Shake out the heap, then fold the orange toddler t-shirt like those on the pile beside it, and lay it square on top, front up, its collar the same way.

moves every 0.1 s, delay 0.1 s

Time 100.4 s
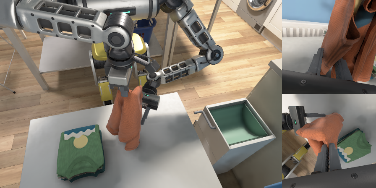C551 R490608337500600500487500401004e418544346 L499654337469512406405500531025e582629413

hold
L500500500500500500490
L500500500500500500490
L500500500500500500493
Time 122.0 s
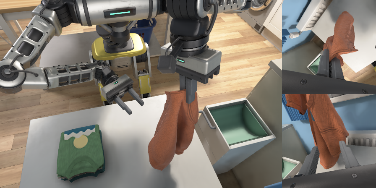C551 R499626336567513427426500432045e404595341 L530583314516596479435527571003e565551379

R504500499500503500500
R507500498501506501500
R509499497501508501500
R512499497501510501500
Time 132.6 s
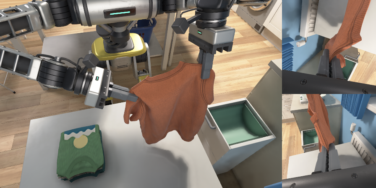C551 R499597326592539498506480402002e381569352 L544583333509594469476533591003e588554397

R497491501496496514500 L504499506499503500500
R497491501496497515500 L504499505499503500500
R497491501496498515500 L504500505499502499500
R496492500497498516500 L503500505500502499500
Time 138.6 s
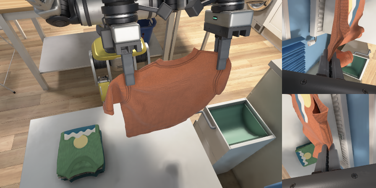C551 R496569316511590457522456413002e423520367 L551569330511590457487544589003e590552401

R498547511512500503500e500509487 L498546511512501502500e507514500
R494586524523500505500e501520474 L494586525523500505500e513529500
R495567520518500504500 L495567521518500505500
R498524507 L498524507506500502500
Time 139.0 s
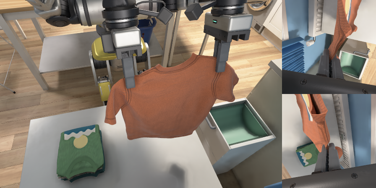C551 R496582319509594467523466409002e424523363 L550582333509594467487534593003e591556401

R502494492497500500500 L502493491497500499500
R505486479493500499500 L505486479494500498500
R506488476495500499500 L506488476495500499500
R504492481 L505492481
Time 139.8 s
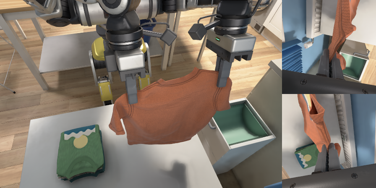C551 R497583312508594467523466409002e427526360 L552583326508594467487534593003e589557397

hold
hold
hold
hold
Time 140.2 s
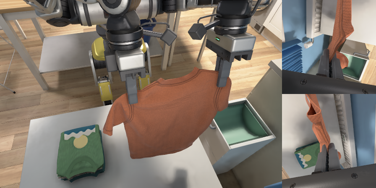C551 R497583312508594467523466409002e427526360 L552583326508594466487534593003e589557397

hold
hold
hold
hold
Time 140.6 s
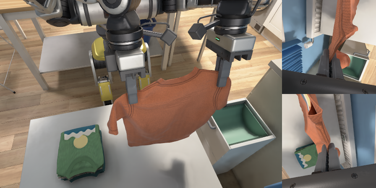C551 R497583312508594467523466409002e427526360 L552583326508594466487535593003e589557397

hold
hold
hold
hold
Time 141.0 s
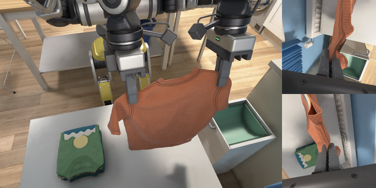C551 R497583312508594467523466409002e427526360 L552583326508594466487535593003e589557397

hold
hold
hold
hold
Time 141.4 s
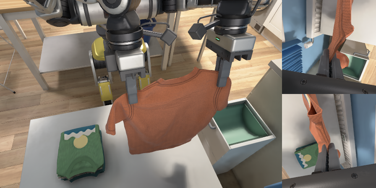C551 R497583312508594467523466409002e427526360 L552583326508594466487534593003e589557397

hold
hold
hold
hold
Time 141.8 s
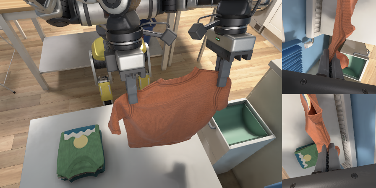C551 R497583312508594467523466409002e427526360 L552583326508594466487534593003e589557397

hold
hold
hold
hold
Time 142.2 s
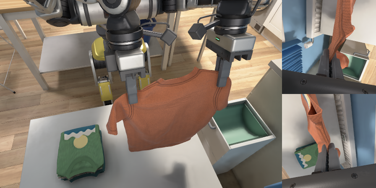C551 R497583312508594467523466409002e427526360 L552583326508594466487534593003e589557397

hold
hold
hold
hold
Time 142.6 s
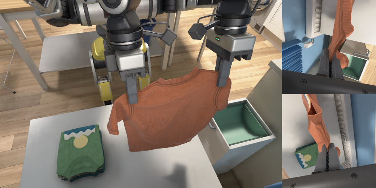C551 R497583312508594467523466409002e427526360 L552583326508594466487534593003e589557397

hold
hold
hold
hold
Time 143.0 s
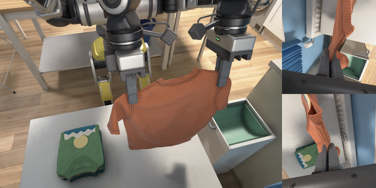C551 R497583312508594467523466409002e427526360 L552583326508594466487534593003e589557397

hold
hold
hold
hold
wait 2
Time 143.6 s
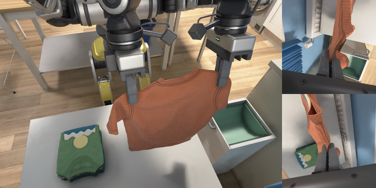C551 R497583312508594467523466409002e427526360 L552583326508594466487534593003e589557397

hold
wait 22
R501500497 L501500497
R501500493 L502500493
R502501487 L503501488
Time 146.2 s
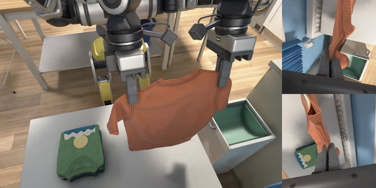C551 R498583311508594467523466409002e427526360 L552583325508594466487535593003e589557397

R503501483 L503502483
R505502478 L504502478
R505502474 L505502474
R506502471 L506502471
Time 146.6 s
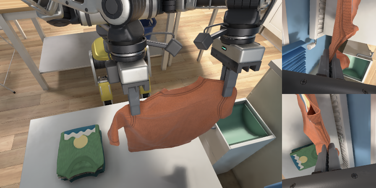C551 R499583303508594467523466409002e431529357 L554583317508594467487534593003e586557393

R506502470 L506502470e484497485
R506503470 L506502470
R505503471 L506502471
R506503472 L506504472
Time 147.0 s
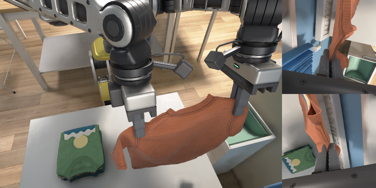C551 R502584290508594467523466409002e439536352 L557584304508594467487534593003e580557386

R506504474 L505504475
R505504479 L504504479
R503505483499500500500 L504505483
R502507486 L503508487
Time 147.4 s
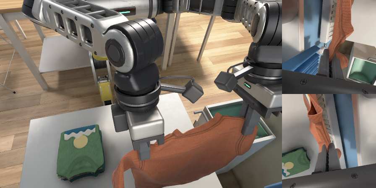C551 R504586281509594467523466409002e449546350 L559586294508594467487534593003e571557380

R502511489 L502511489
R502515492 L502515492
R501517495 L501517495
R500517500 L501516500
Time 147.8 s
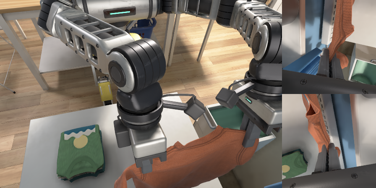C551 R505591276508594467523466409002e455552349 L560592290508594467487534593003e568560377

R499516505 L499515506
R497514511 L497515512499500500500
R496514515499500500500 L496515516e521504513
R495515518e477482502 L496516518
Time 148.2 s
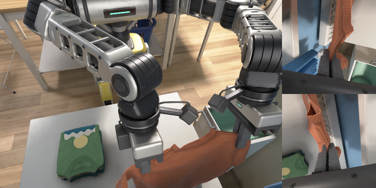C551 R505598279508594466523465409002e449551347 L559598293509593466487535593003e573564379

R495516519499500500500 L496516519499500500500
R495518520 L496518519
R495519520499500499500e480496498 L495518519499500500500
R495520521499500499500e481497498 L495519520498500500500
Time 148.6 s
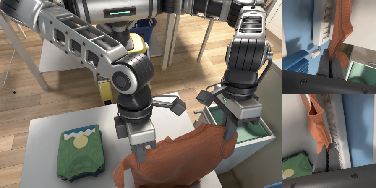C551 R502606287508593465523464410002e440544348 L557606301509593464487537592003e581566385

R495521522498500499500 L494521522498500499500
R495522524498500500500 L495522524498500499500
R494522524498500500500e487500499 L495523524498500500500
R494522524498500500500e487502498 L495523524498500500500
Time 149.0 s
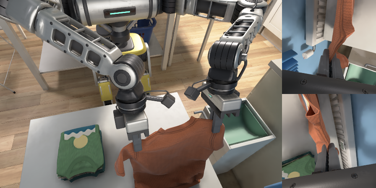C551 R500615297510592462523461411002e434542348 L555615311510592461487540591003e588570391

R494523524498500499500e492500500 L494523524498500499500
R494523524497500499500e493502498 L494522524498500499500
R495522523e494505497 L494522523498501500500
R495522522498500500500e498503498 L494522522497500500500
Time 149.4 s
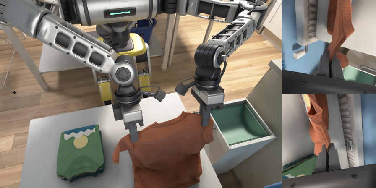C551 R497624307511590458522457413002e429543347 L552624321511590458488543589003e594574397

R494522522497500500500e498506497 L495523522
R495522523497500499500e497510494 L495522522497500500500
R495522522497500499500e500509495 L495522522497500500500
R495523522497500500500 L495522522497499500500
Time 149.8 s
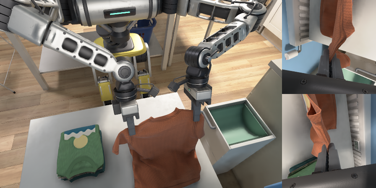C551 R495634317512588455521453414002e428545345 L550634330511588454488547587003e597578403

R494523522497500500500 L495522522497498500500
R494523521497500499500 L495523522497498500500
R495522521497500499500e505517493 L495522521497499500500
R495522521497500500500e502524490 L495522521497499500500
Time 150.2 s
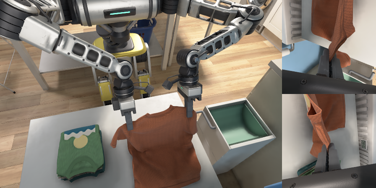C551 R493644326513586451521449416002e431549344 L547644340512586450486551585003e599584407

R495521521497500499500 L495522521497498500500e502525511
R495520520497500499500 L495521520497498500500e502531514
R496520520497500499500 L496520519497499500500e500534517
R495519519497500500500 L496518518497499500500e499533519
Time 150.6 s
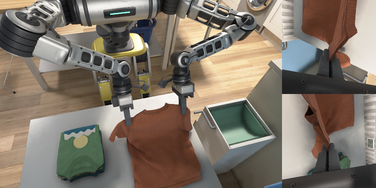C551 R490652335514584447521445419002e433558341 L545653348513584447484555582003e600593412

R495518517497500500500 L496518518497499500500e497531520
R496517517497500500500 L497517518497499500500e496526520
R496517517497500499500 L496517517497499500500e496524520
R496516517497500499500 L496517517497499500500e495523520
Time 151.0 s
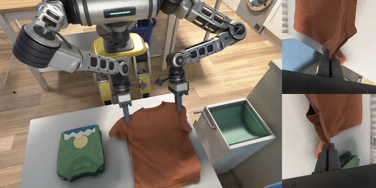C551 R489660342514581444520442421002e439566340 L543660356514581444483558579003e599606420

R496516516497500500500 L496516516497499500500e495521521
R496515515497500500500 L497515516497499500500e494519521
R496515515 L496515515497499500500e494517521
R496514514498500499500 L496514514497499500500e494515520
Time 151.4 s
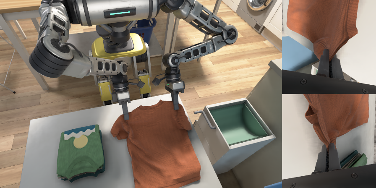C551 R487667349515579441520439424002e444574340 L542667363515579440482562577003e597615429

R497513513497500499500 L497513513e494513519
R497512512 L497512513498500500500e494511518
R497510512498500500500 L497511512498500500500e494509517
R497510511 L497510511498500500500e494508516
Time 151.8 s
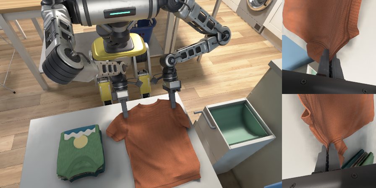C551 R485672355516577438519436425002e449582341 L540672369515577438481564574003e594621437

R498509511498500500500 L498509511e494507515
R498508510 L498508510498500499500e495507515
R497508510498500499500 L498508510e494506514
R497507509 L497507510e495505514
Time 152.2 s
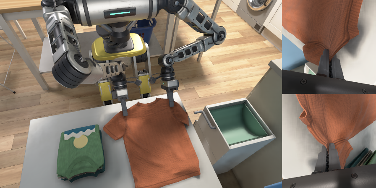C551 R484676359516576437519435427002e452588343 L539676373516575436482566573003e592624444

R498506508 L498506508499500500500e495504512
R498505506499500500500 L499505506e496503510
R499504504 L499503504499500500500e497502508
hold
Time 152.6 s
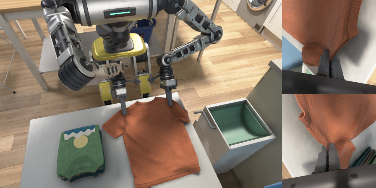C551 R483679362517574435519433428002e454593344 L538679376516574435482567572003e590626449

hold
L500501500
hold
hold
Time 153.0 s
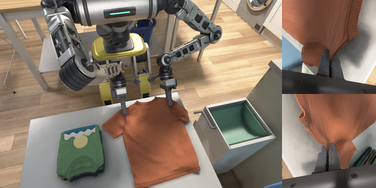C551 R483679363517574435519433428002e455593345 L538679376516574435482567572003e589626450

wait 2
R500500500500501500510 L500499500500500500507
R500499500500501500507
R500498500501500500509 L500498500501501499511e498501504
R500497501 L500498501502502498500e497502505
